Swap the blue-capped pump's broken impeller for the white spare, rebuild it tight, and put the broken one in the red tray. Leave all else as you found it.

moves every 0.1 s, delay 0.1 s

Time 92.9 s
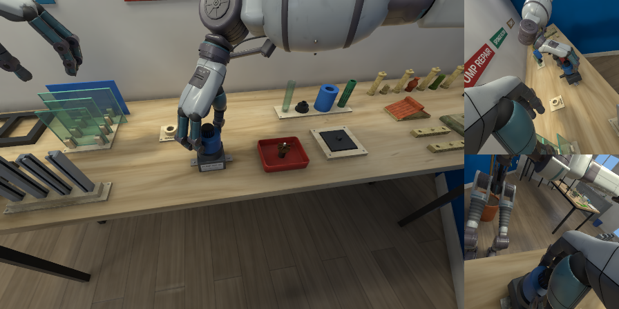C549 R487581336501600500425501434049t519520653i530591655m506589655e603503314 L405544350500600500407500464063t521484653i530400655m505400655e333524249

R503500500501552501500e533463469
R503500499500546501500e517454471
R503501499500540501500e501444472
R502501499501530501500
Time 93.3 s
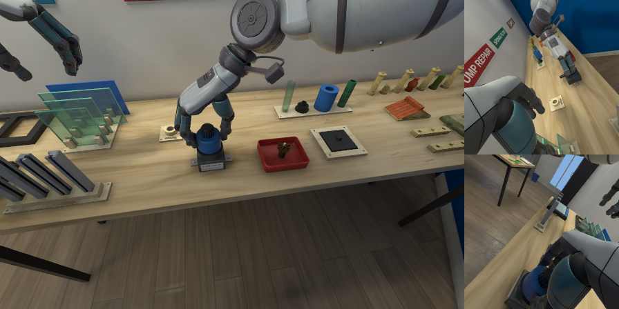C549 R487581336500600499400500495049t518521653i531591655m506589655e610485303 L405544350500600500407500464063t521484653i530400655m505400655e333524249

R502501498501521500500
R503501498501516500500e488468486
R502501498500515500500t509545487m500482494e486471488
R502501498500514500500e482470488
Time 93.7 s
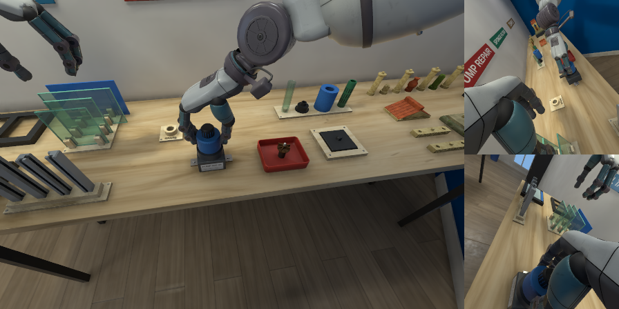C549 R488581336500600500402500522049t519521653i531591655m506589655e605470297 L405544350500600500407500464063t521484653i530400655m505400655e333524249

R502501498500514499500e475465486
R502501498501515499500e475468486
R502502498501515499500e483477489
R503501498500514500500e493490494
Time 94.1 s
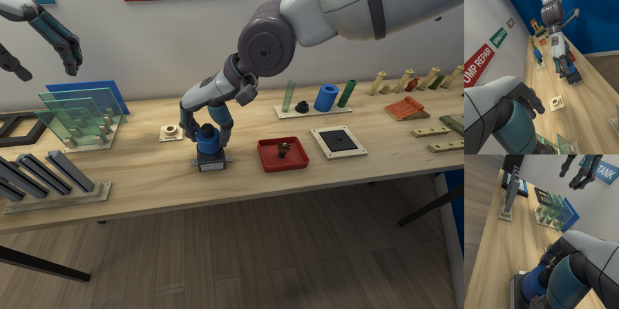C549 R488581336500600500409500542049t520521653i531591655m505589655e597459292 L405544350500600500407500464063t521484653i530400655m505400655e333524249

R502501498500514500500e498496497
R502502498500515500500e503502501
R501501497500515499500t509544487e509510505
R501501498500515500500e514518508
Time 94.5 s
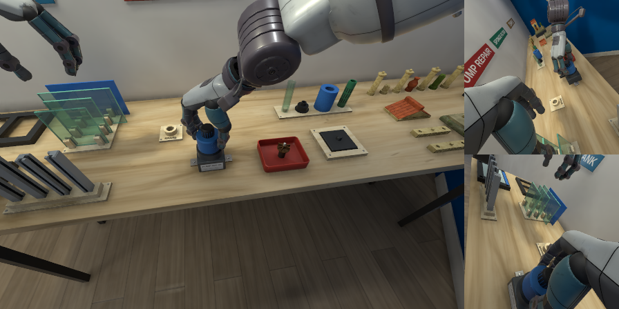C549 R488581336500600499420500559049t520521653i531591655m505589655e598460293 L405544350500600500407500464063t521484653i530400655m505400655e333524249

R501501498501515500500e515521510
R501501497501515500500e513522511
R500501497500522500500e512530516
R500501497500533500500e500525518
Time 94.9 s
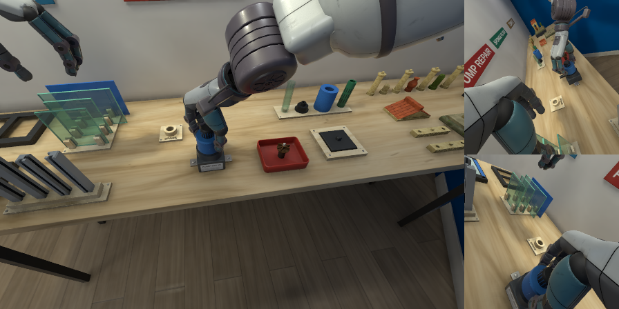C549 R488581336500600500437500578049t522521653i531592655m505588655e603469297 L405544350500600500407500464063t521484653i530400655m505400655e333524249

R500501498500542500500
R499501497501549500500e455492516
R498501497501554499500e440485516
R498501498501555499500t505545486i498468490e439496520
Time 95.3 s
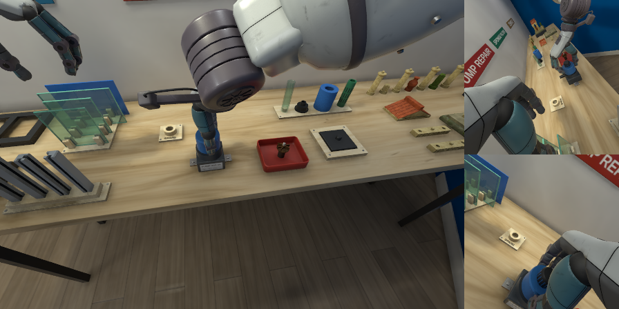C549 R488581336499600499499501600048t523521653i531592655m505587655e589469304 L405544350500600500407500464063t521484653i530400655m505400655e333524249

R497501499500555499500e455528532
R498501499500554499500e466550538
R498501499500554499500
R498502499500555499500e457516516
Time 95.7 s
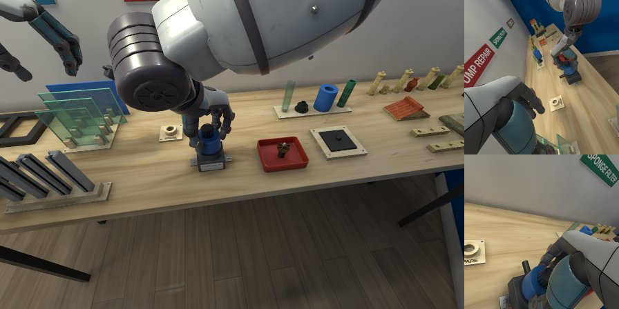C549 R488581336498600500570501572048t521520653i530591655m505587654e574483316 L405544350500600500407500464063t521484653i530400655m505400655e332524249

R497501500500555498500e459504508
R497501500500538498500
R498501501500517499500
hold
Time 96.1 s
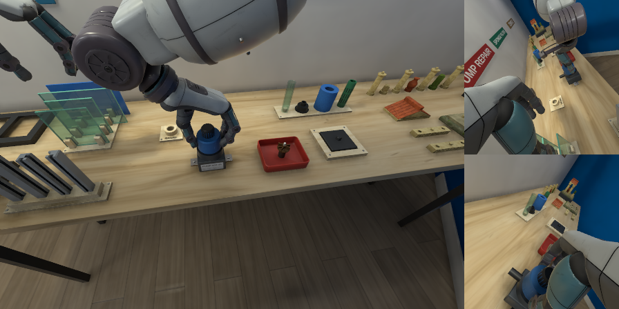C549 R488581336500600500597500525048t521521653i530592655m504588655e564484318 L405544350500600500407500464063t521484653i530400655m505400655e333524249

hold
Rt505538490i499472492m502486495
R498501502500499500500t502516498i499488498m501494499
Rt500499500i500499500m500499500
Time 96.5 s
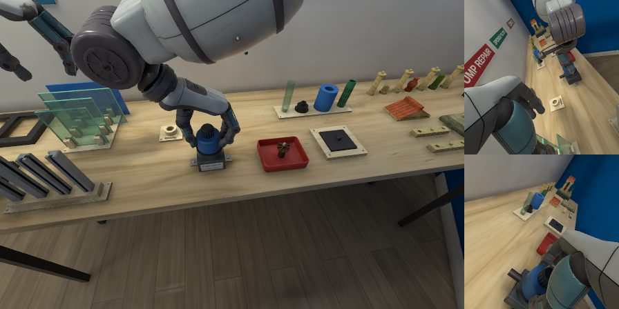C549 R488581336500600500597500525049t521521653i530592655m505588655e564484318 L405544350500600500407500464063t521484653i530400655m505400655e333524249

R499501501500499500500i500501500m499500500
Rm500500499
R498501501500497499500t501500500m500501500
R499501501500491500500t501498500i500501500m501502500
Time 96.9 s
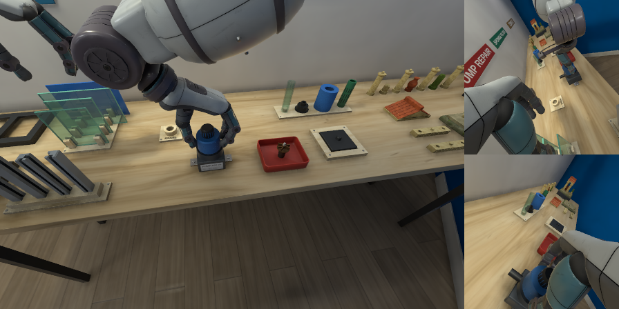C549 R488581336500600500596500527053t521519653i530594655m504590655e563484318 L405544350500600500407500464063t521484653i530400655m505400655e333524249

R499501501500482500500t501496500i500505500m501507500
R500500500500466500500t500495500i500509500m502511500e518492494
R500500500500452500500t500494500i500511499m501513499
R501499499500444500500i500506500m501508500e551509495
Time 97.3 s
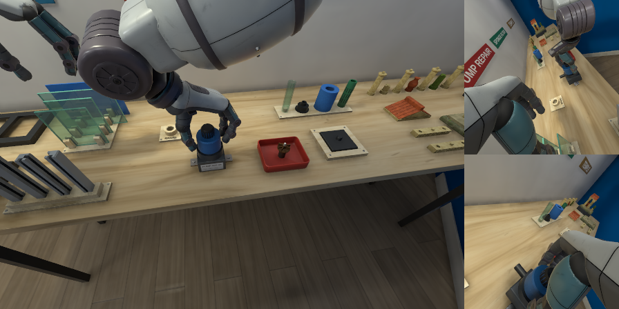C549 R488581336500600500575500566068t521514653i530603655m506602655e571482316 L405544350500600500407500464063t521484653i530400655m505400655e333524249

R502499499500442500500t500498500i500501500m500503500
R502500500500443501500
R501500501500443501500m500499500e567513482
R501500500500445501500i500499500
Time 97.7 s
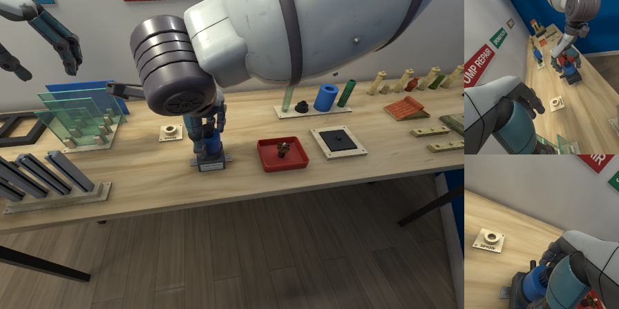C549 R488581336501600499503501600073t521512653i530604655m506605655e595488312 L405544350500600500407500464063t521484653i530400655m505400655e333524249

R501499500500448501500e559517479
R501500500500454502500
R501500501499459502500e537511483
R501501500499462501500
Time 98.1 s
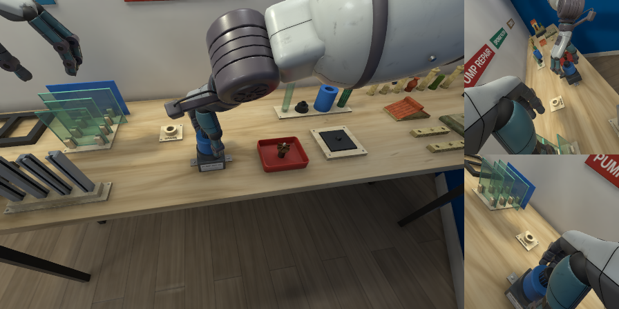C549 R488582336501600500440501580072t521512653i530604655m506604655e613494305 L405544350500600500407500464063t521484653i530400655m505400655e333524249

R500500501499465501500
R501500500499468501500e512507494
R501500501499470501500
R500499501499471501500e509523503
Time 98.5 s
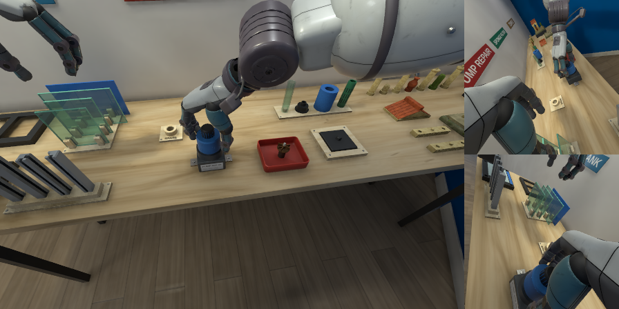C549 R488581336501600501410501543072t521512653i530604655m506604655e619496303 L405544350500600500407500464063t521484653i530400655m505400655e333524249

R499500501499470501500e509543509
R500500501499468501500
R501501500499466500500
R500500500499464500500
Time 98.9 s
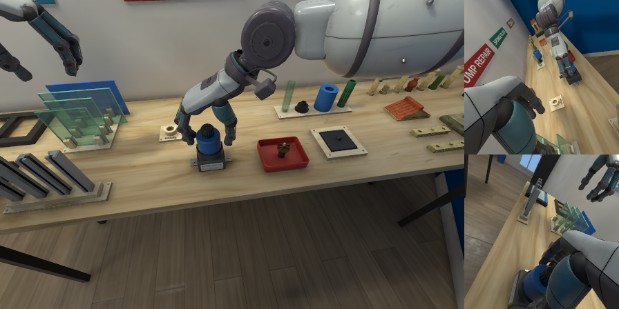C549 R488581336500600501400500499072t521512653i530604655m506604655e621513307 L405544350500600500407500464063t521484653i530400655m505400655e333524249

R499500499498460500500e480532519
R499500500498456500500
R500500500499451499500e461523525
R500501500499446499500e454518526
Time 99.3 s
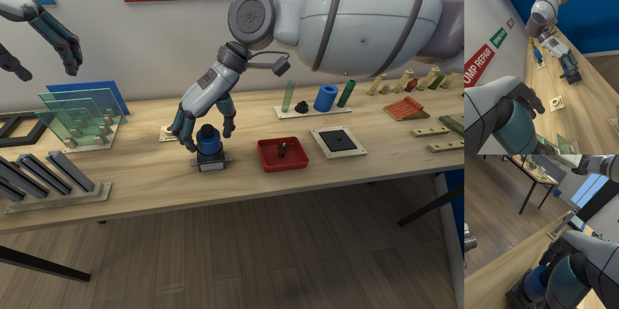C549 R488582336499600501419500441072t521512653i530604655m506604655e611525315 L405544350500600500407500464063t521484653i530400655m505400655e333524249

R499500500499443499500e446509526
R498500499500442498500e442500524
R498500499500442498500e443493520
R499500499500442498500e446490516
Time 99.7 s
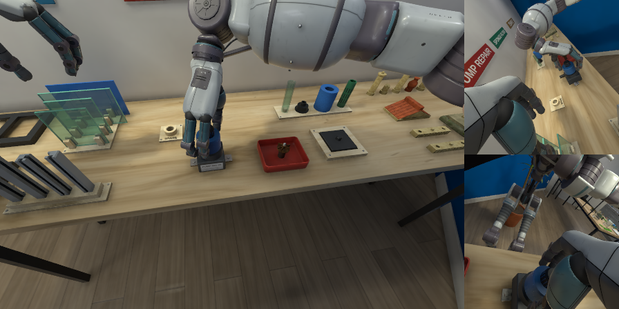C549 R488581336498600500488500401072t521512653i530604655m506604655e590527324 L405544350500600500407500464063t521484653i530400655m505400655e333524249

R499500500500443498500e449468510
R499500499501444498500e452442502
R500498499501461498500e466447498
R501498499500483497500
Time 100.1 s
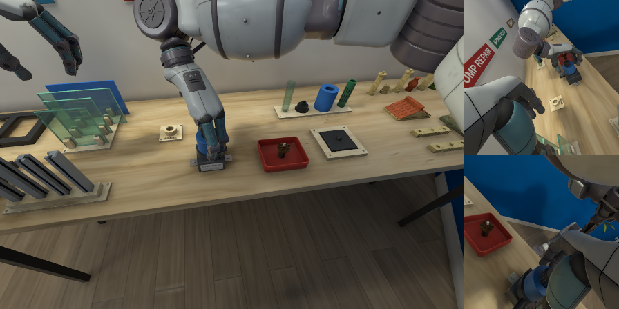C549 R488581336499600500557501418072t521512653i530604655m506604655e573510326 L405544350500600500407500464063t521484653i530400655m505400655e333524250

hold
hold
R500501500501500500500
R499500499
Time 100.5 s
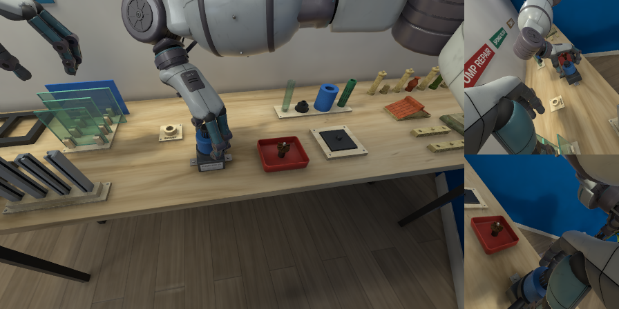C549 R488581336500600500559500420072t521512653i530604655m506604655e571509325 L405543350500600500407500464063t521484653i530400655m505400655e333524249

Rt500503500i500497500m500497500
Rt500505500i500495500m500495500
R500500501500501500500t500505500m500495500
Rt500505500i500495500m500495500
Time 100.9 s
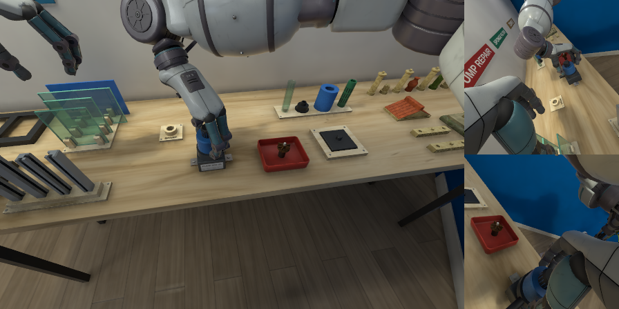C549 R488581336500600500559500419064t521516653i530600655m506600655e571509326 L405543350500600500407500464063t521484653i530400655m505400655e333524249

R500500500500501500500t500504500i500495500m500494500
Rt500504500i500495500m500494500
R500500499500501500500t500499500i500495500m500494500
Ri500495500m500494500
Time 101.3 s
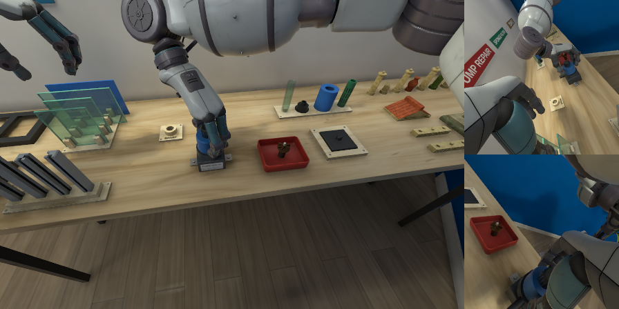C549 R488581336500600500558500419055t522518653i530594655m506593655e571509326 L405543350500600500407500464063t521484653i530400655m505400655e333524249

R500500500500505500500i500494500m500494500
R500500500500513500500t500505499i500497499m500498499e507501499
R500501501500526500500t501523497i500488497m500494498e516500497
R500501502500541501500t503539492i499478494m500489496e527501495
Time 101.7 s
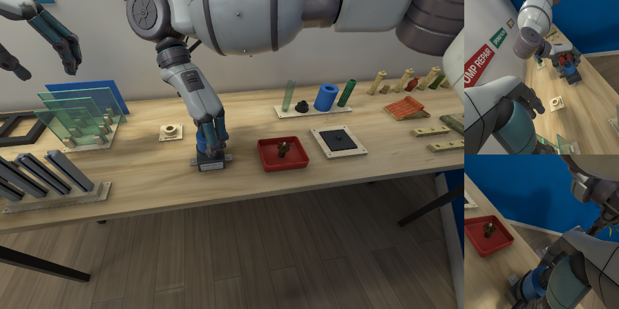C549 R488581336501600501542500409052t521518653i530591654m506590654e574509325 L405543350500600500407500464063t521484653i530400655m505400655e333524249

R501500501500552501500t504545488i499472492m500486495e539499491
R501500501500556501500e547498487
R501500501499557501500t505545487i500470492m501483495e552497483
R501500501499557501500e553492479
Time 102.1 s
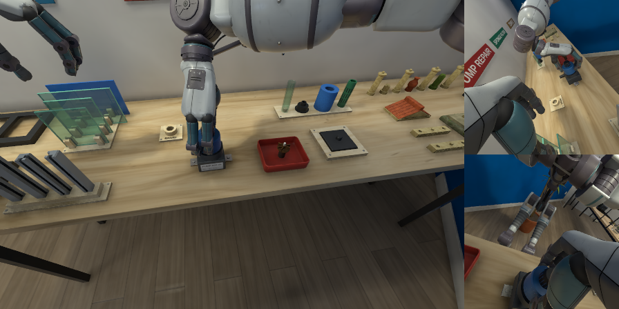C549 R488581336501600500467501406049t520521653i530591654m505590654e591508321 L405544350500600500407500464063t521484653i530400655m505400655e333524249

R502500501500557501500e553484474
R502500500501557501500e549475470
R502500500501555502500e539468469
R502501500501549502500e526459470
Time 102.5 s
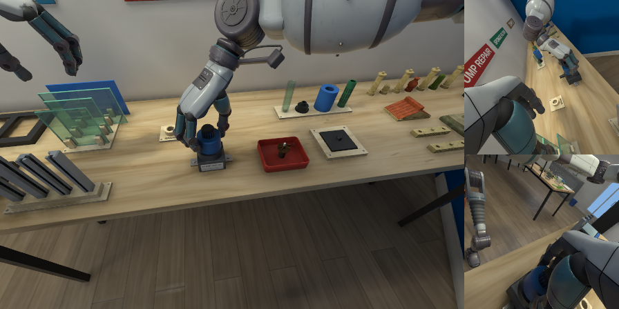C549 R488582336501600500409501459049t519521653i532591655m505590655e608498310 L405544350500600500407500464063t521484653i530400655m505400655e333524249

R502501500501543501500t508544487i498469491e508448472
R502501500501535501500
R502501500501525500500
R503501499501518500500
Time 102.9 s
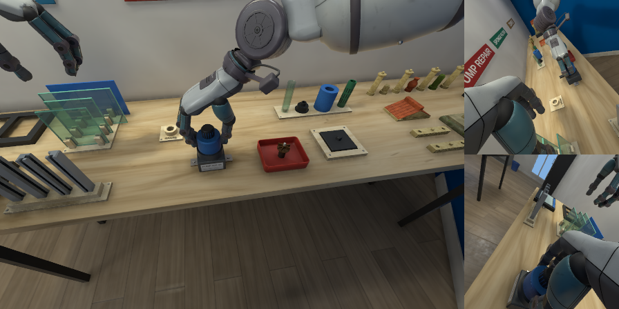C549 R488582336500600500400500508049t521521653i531591655m505590655e609478301 L405544350500600500407500464063t521484653i530400655m505400655e333524249

R503501499500515500500e486469487
R502501499500515500500e484470488
R502501499501515500500e477467487
R502501499501515499500e471463485
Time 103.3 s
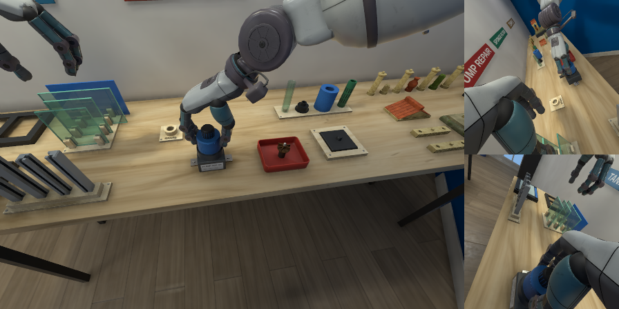C549 R488582336499600500405500530049t522521653i531592655m505590655e601466295 L405544350500600500407500464063t521484653i530400655m505400655e333524249

R502501499501514499500e476471487
R502502499500514499500e487484493
R503502499500514500500e495493496
R502502499500515500500e500499499
